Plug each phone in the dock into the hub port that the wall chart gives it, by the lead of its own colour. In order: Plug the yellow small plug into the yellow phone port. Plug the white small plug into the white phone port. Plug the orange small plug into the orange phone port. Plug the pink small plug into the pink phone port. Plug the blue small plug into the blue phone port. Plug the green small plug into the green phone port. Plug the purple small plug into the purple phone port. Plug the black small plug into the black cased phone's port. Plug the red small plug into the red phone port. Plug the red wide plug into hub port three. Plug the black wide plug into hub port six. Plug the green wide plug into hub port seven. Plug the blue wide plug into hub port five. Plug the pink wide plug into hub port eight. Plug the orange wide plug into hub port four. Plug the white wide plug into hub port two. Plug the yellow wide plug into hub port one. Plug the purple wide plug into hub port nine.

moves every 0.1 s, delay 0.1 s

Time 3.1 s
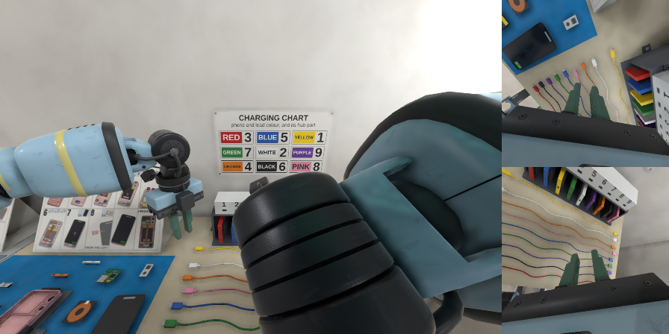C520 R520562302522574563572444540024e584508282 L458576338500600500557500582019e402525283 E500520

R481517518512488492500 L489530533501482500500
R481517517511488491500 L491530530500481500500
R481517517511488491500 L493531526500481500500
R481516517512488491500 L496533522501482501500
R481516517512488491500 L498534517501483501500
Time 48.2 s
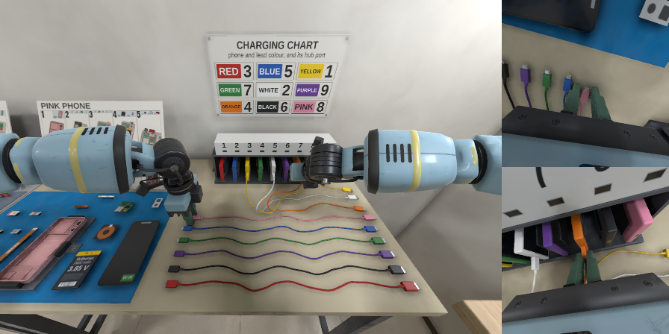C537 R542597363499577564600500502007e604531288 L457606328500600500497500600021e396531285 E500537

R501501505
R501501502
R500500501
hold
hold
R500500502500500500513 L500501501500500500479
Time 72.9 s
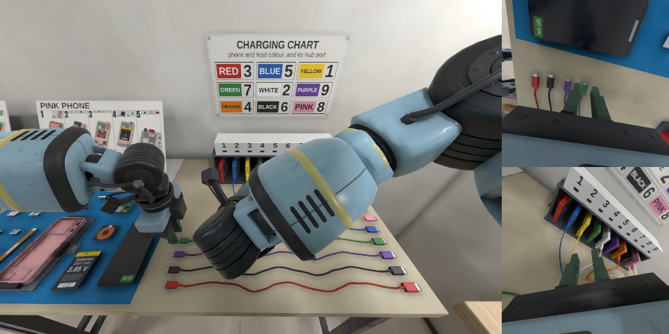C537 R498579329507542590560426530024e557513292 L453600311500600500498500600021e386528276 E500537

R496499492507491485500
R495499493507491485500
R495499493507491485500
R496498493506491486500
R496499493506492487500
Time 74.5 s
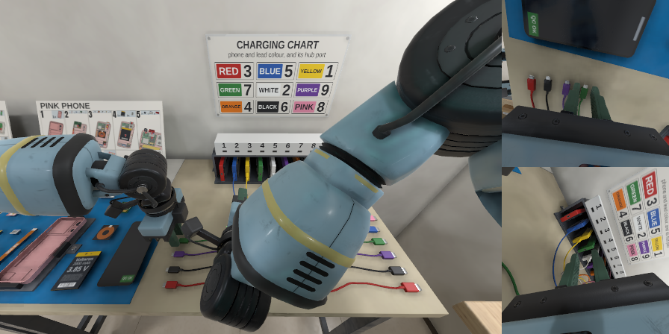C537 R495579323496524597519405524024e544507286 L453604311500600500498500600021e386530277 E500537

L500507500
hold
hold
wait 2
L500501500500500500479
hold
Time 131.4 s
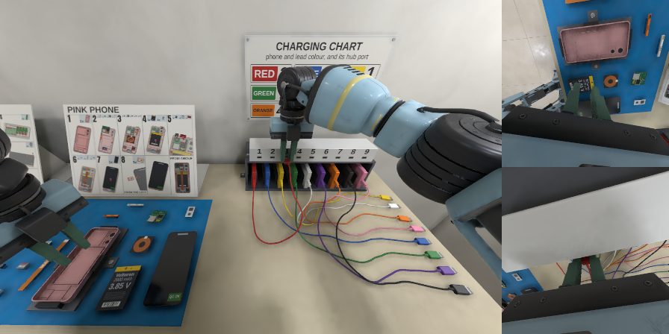C537 R527575359501600496600499501016e570532299 L421577289500600500533500594021e361533242 E500537

hold
hold
hold
R500503511
R500503513
R500503516
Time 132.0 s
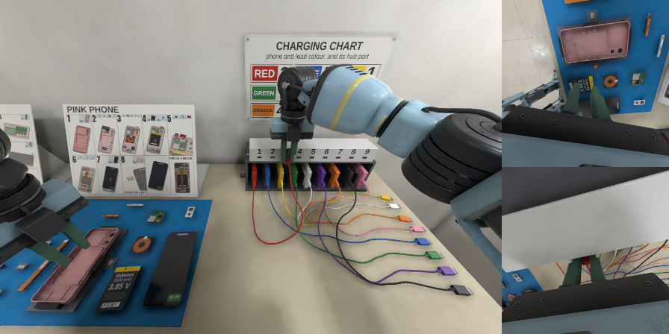C537 R527575359501600497600499501016e571532299 L421577288500600500533500594021e361533242 E500537

R500503517
R500503517
R500504515
R500504510
R500504506
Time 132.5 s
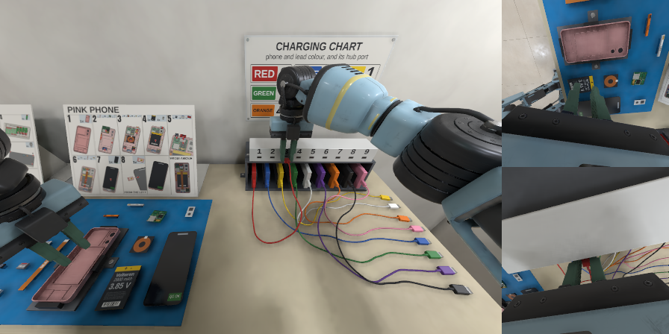C537 R527575360501600497600499501016e570532299 L421577289500600500533500594021e361533242 E500537

R500504505
hold
hold
R499502502
R500500499
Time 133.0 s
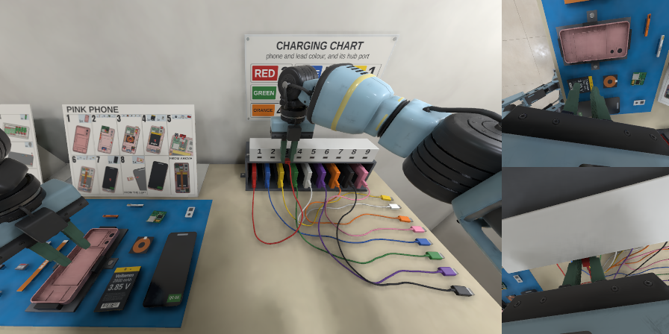C537 R528575359500600499600500501016e572532298 L421577288500600500533500594021e361533241 E500537

R500499498505500500500
R500499497508500500500e519494496
R500499497509500500500
R501500499508500500500
R500500500
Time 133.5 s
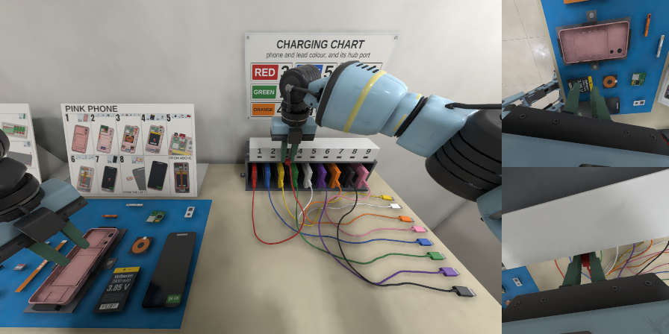C537 R527574357500600510600500501016e580530296 L421577288500600500533500594021e361533241 E500537

hold
hold
hold
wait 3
R500500503
R501500505
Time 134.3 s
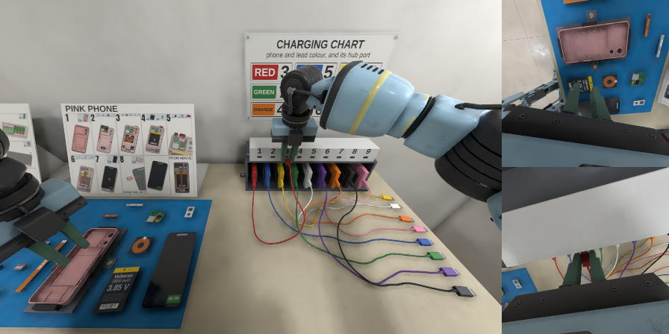C537 R527574357500599513600500501016e582529296 L421577288500600500533500594021e361533240 E500537

R500501508
R500501509501500500500
hold
R501501507
hold
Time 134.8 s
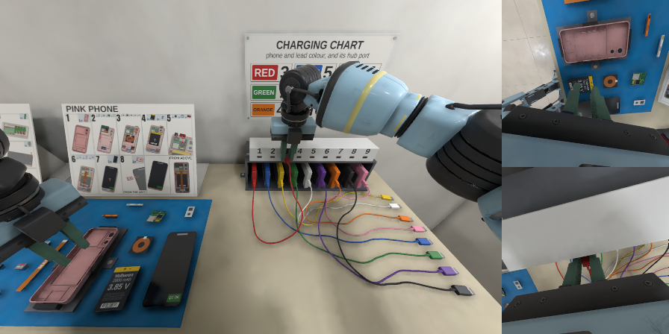C537 R527574360500599512600500501016e579530297 L421577288500600500533500594021e361533241 E500537

hold
R500501508
R500502509
hold
R501502509
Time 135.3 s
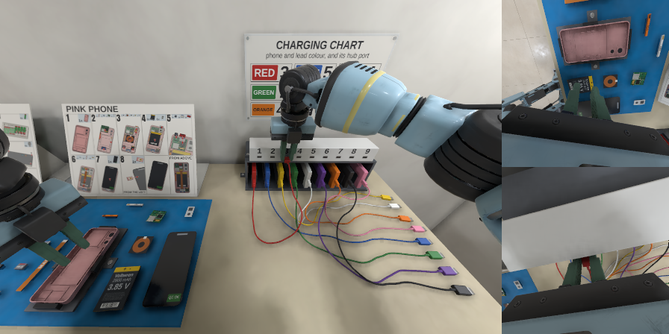C537 R527574360500599512600500501016e578530297 L421577288500600500533500594021e361533241 E500537

hold
hold
R500501505
R500500502503501500510
R500500501502501500506
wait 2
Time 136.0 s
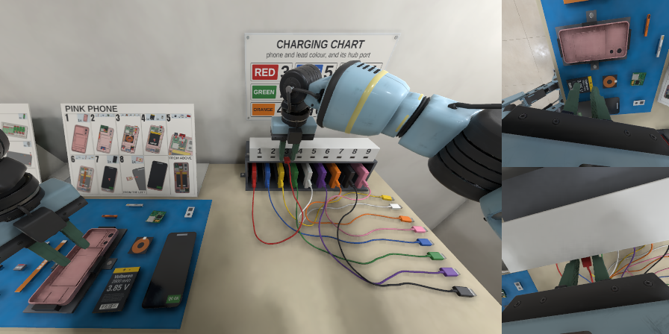C537 R527574360500599513600500500022e579530296 L421577288500600500533500594021e361533240 E500537

R500500499500500500500
R500501498496500500500
R500502496493500500500
R500503495491499500500
R500503496491500501500
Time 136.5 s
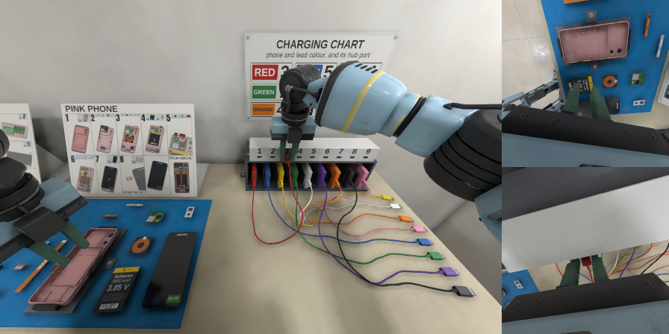C537 R528574359500600508600500500022e578530297 L421577288500600500533500594021e361533240 E500537

R500502498
R500500499
hold
hold
hold
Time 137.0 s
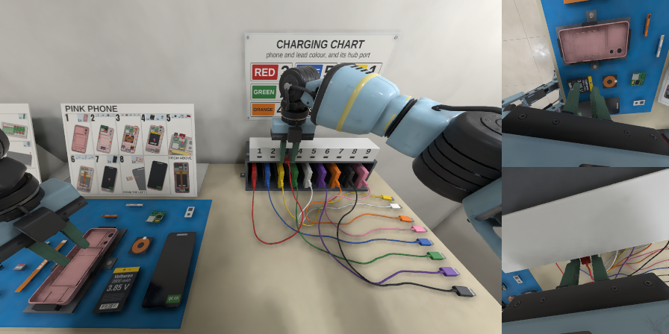C537 R528575358500600500600500500022e575531297 L421577288500600500533500594021e361533240 E500537

R500500500500500500478
hold
hold
hold
R500500501
R500500503
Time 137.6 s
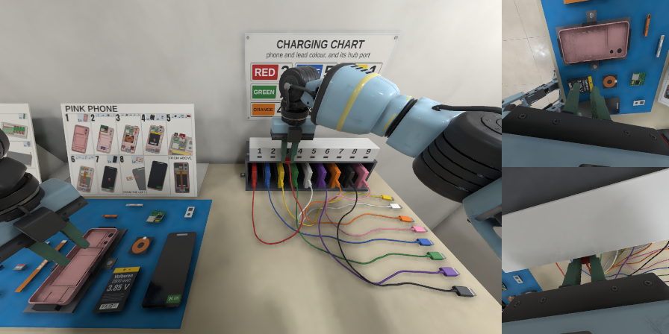C537 R528575358500600500600500500016e575531297 L421577288500600500533500594021e361533240 E500537

R500500506
R500500509500500500500
R500501511
R500501511
hold
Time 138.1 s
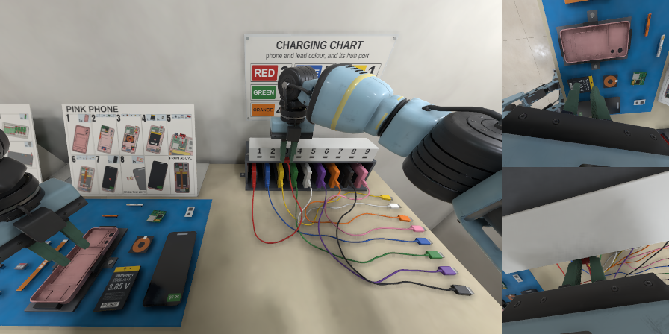C537 R527575359500600497600500501016e571531298 L421577288500600500533500594021e361533241 E500537

R500501505
R500501503
R500500502
hold
hold
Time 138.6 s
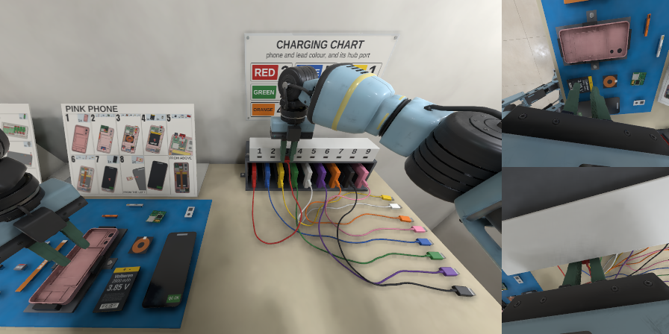C537 R527575359500600499600500501016e572531298 L421577288500600500533500594021e361533241 E500537

R500500502501500500510
R500500502501500500509
hold
hold
R500498499
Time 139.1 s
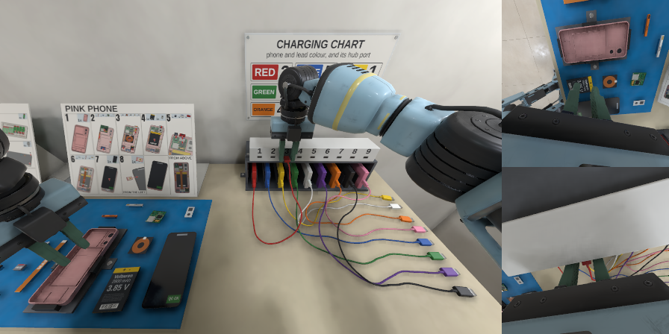C537 R527575359500600500600500501025e572531297 L421577288500600500533500594021e361533240 E500537

R500488493
R503478485500501500500
R514479476500507500500
R524487471500514500500
R531496472500518500500
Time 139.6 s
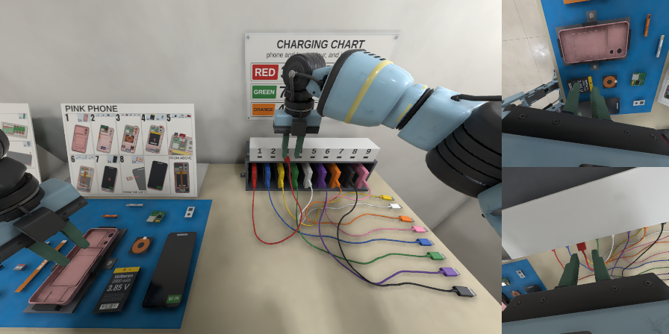C537 R530568353500600500600500496025e580527296 L421577288500600500533500594021e361533240 E500537

R533501473500519500500
R532503473499518500500
R532502474499518500500e538499481
R532503474500519500500
R532503474500519500500
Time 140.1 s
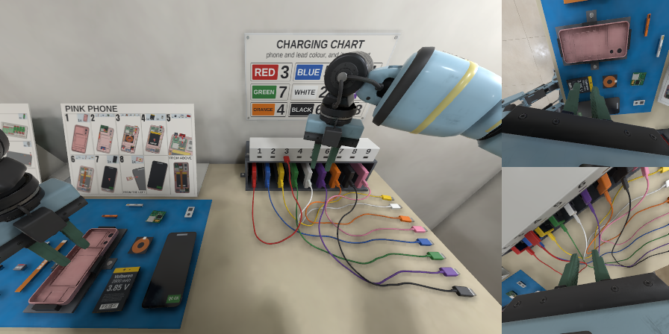C537 R547568338500600500593500463025e604527287 L421577288500600500533500594021e361533240 E500537

R533504474499518499500
R533505474499518499500
R532507473500519500500
R532508473500519500500
R532509472499518500500e528505469
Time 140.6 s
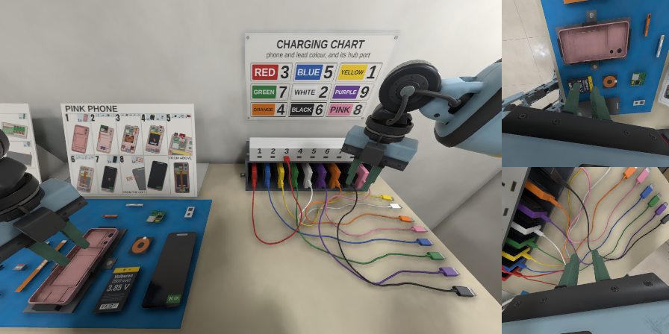C537 R565570324500600501574500433025e623530274 L421577288500600500533500594021e361533240 E500537

R532511472499518500500
R532512472500518500500
R532514472500518499500
R532516471500518499500
R532518470500518500500
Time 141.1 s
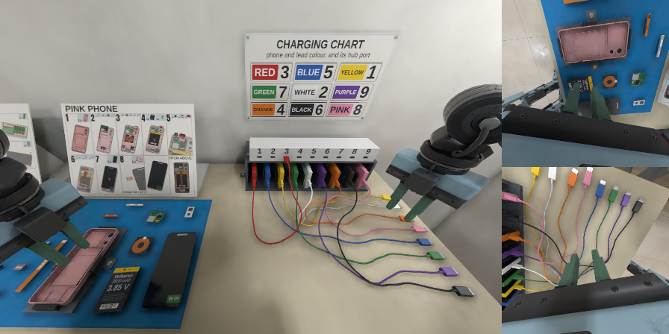C537 R583577309500600501546501411025e638535255 L421577288500600500533500594021e361533240 E500537

R532519470499519500500
R532519471499519500500
R532520470500518500500
R532521470500518500500
R529523473500516499500
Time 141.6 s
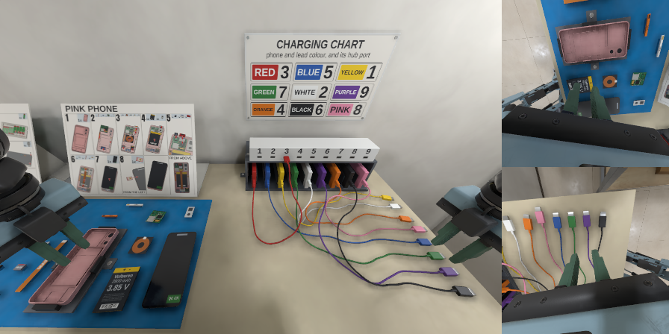C537 R601587292500600500512500401025e647543231 L421577288500600500533500594021e361533240 E500537

R524524477500514499500
R515522486500508500500
R506518495499503500500
R500510500
R499503501
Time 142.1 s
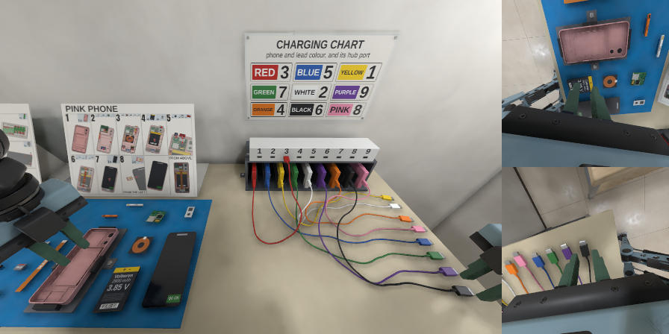C537 R611599283500600500492500400025e648547215 L421577288500600500533500594021e361533241 E500537

hold
R500500500
hold
hold
R499508500500498500500
R498515500500497500500
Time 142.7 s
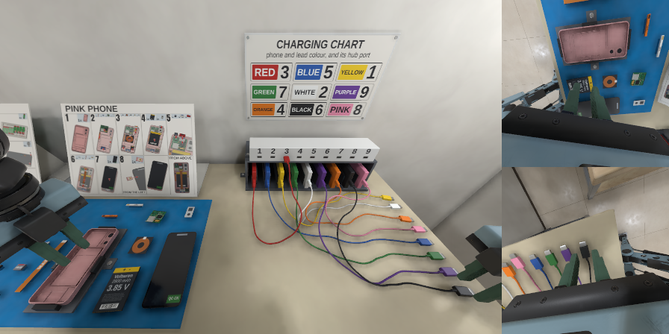C537 R611600283500600500492500400025e649547215 L421577288500600500533500594021e361533240 E500537

R498515500
R499512500
R500507500
hold
hold
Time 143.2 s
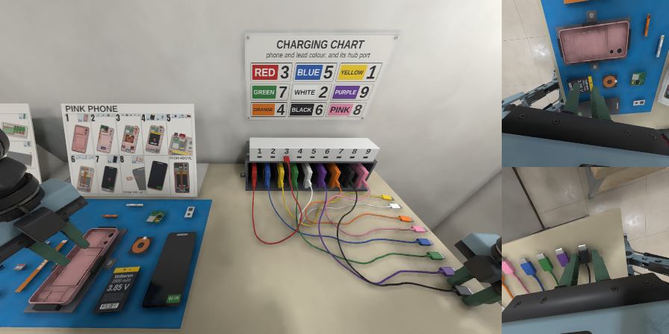C537 R611606283500600500494500400025e649547216 L421577288500600500533500594021e361533241 E500537

hold
hold
R500501500500500500475
hold
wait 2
R500493500
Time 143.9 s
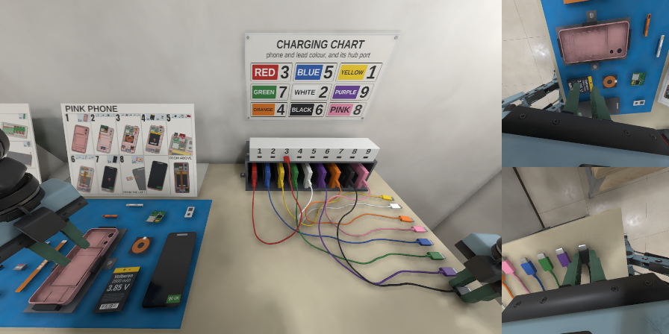C537 R611606283500600500494500400016e649547216 L421577288500600500533500594021e361533240 E500537

R499479501500499500500
R495469509500494500500
R489468518500487500500
R485472526500483500500
R484477528500482500500
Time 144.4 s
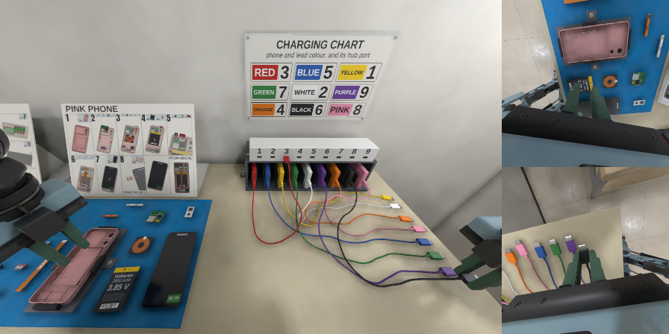C537 R608595287500600500504500400016e648546221 L421577288500600500533500594021e361533241 E500537

R484480528500481500500e494488535 Le500501500
R484480527500481500500e492486534
R484480527500482501500e490486533
R483481527500481501500
R484482527500481500500
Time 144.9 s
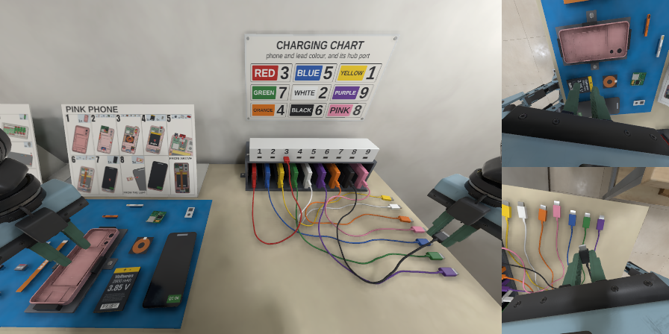C537 R599584302500600500539500408016e645540240 L421578288500600500533500594021e361533241 E500537

R484483527500481500500
R484485528500482500500
R484487528500482500500
R484489527500481500500
R483490527501481501500
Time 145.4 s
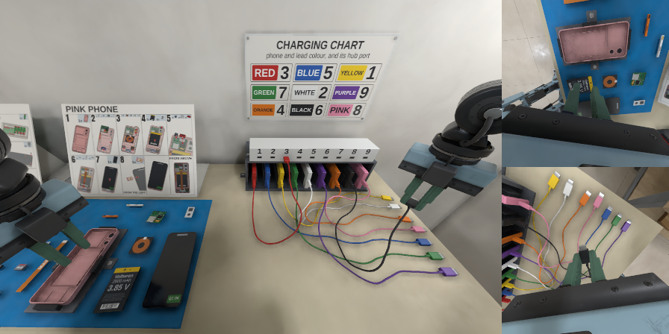C537 R590575317500600500569500427016e637535257 L421577288500600500533500594021e361533241 E500537

R483491527501481501500e482490523
R484493527500481500500
R484495527500482500500
R484498527500482500500
R484500527500481500500
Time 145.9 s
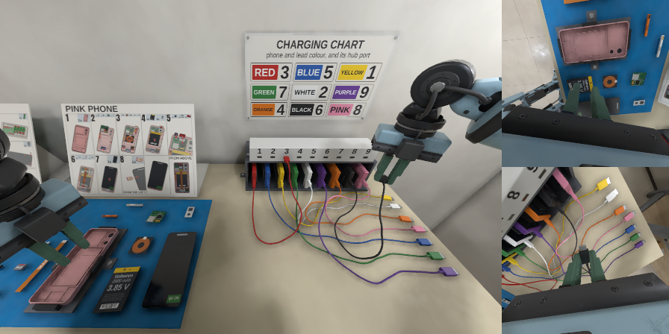C537 R581570332500600500590500457016e626530271 L421577288500600500533500594021e361533241 E500537

R484500527501481500500
R484500526501482500500
R485500525500483500500
R487500521500485500500
R491500515501490501500
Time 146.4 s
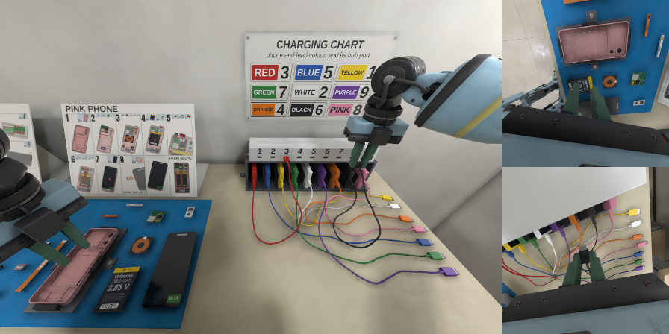C537 R571570347500600499600500493016e610530284 L421577288500600500533500594021e361533241 E500537

R495500508501494501500
hold
hold
hold
hold
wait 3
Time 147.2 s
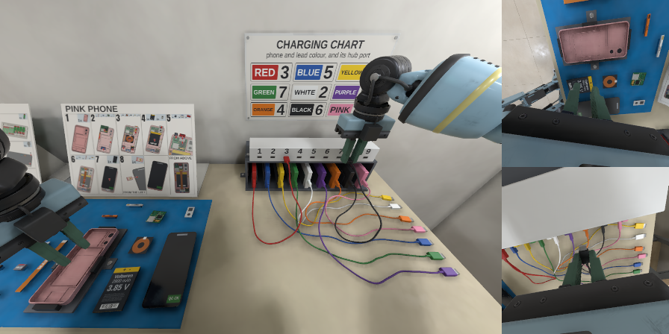C537 R569570350500600500600500501016e609530285 L421577288500600500533500594021e361533241 E500537

R491503502
R481506503
R478509505
R481510507
R487510509
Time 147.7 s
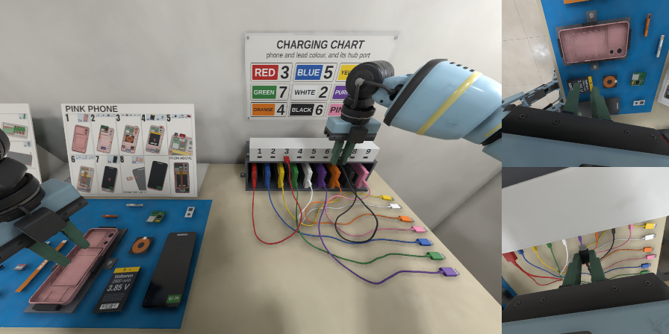C537 R562573352500600500600500501016e605531287 L421577288500600500533500594021e361533241 E500537

R493507509500500500500
R497504509
R499502510
R499500510
R500500509
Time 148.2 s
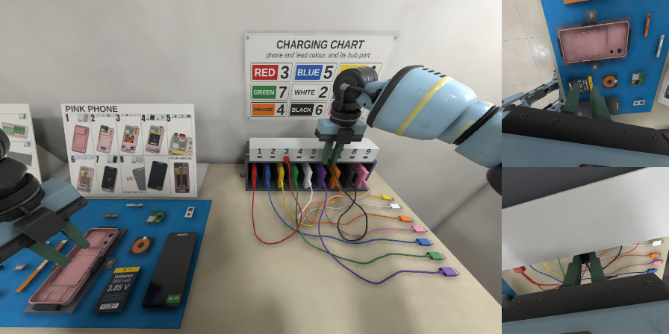C537 R559575357500600500600500501016e597532292 L421577288500600500533500594021e361533241 E500537

R500500510
R500501512
R500501512
hold
R501501505
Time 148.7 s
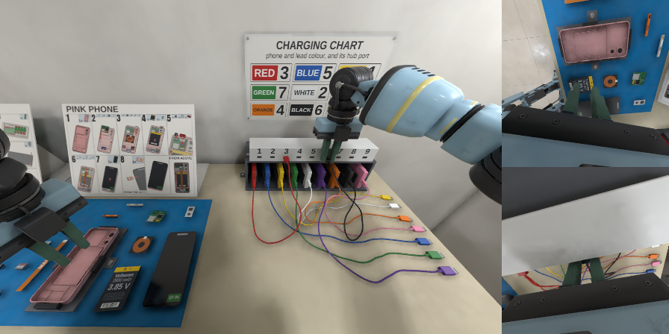C537 R559575360500600498600500501016e594532293 L421577288500600500533500594021e361533241 E500537

R501501503
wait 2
R500500503
hold
R500500503501500500510
R500500503501500500509
